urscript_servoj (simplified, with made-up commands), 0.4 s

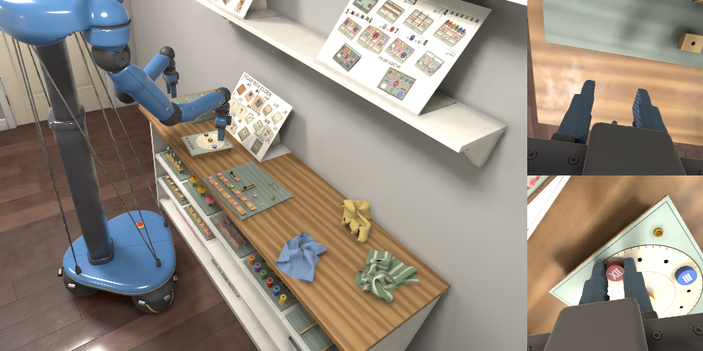R joints -35 30 62 0 -92 55, 520 87 848, 0 0 -100, -36 -93 0, 21. L joints 45 1 113 1 -110 -31, 337 473 903, 6 4 -100, 25 -97 -3, 44. Torso joints 729. Base. Camera 117 -1449 1862, 31 73 -61, 94 -32 10
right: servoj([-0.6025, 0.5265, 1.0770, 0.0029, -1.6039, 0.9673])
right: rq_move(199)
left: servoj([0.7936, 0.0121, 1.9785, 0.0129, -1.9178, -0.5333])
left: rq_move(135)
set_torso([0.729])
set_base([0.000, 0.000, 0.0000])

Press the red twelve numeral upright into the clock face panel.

right: servoj([-0.6018, 0.5306, 1.0755, 0.0029, -1.6069, 0.9660])
right: rq_move(254)
set_base([0.000, 0.000, -0.0001])
